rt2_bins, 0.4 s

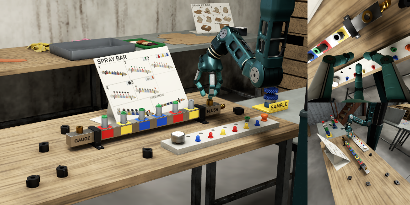R 395 -129 136, 1 0 -100, -98 -20 -1, 29, tips 0 -23 152, 20 12 152, -20 11 152. Base. Camera -575 1468 647, 59 -76 -28, -79 -62 0

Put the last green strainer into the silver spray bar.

0 76 89 99 128 128 130 204 128 128 128 128 128 128 128 128 128 128 128 128
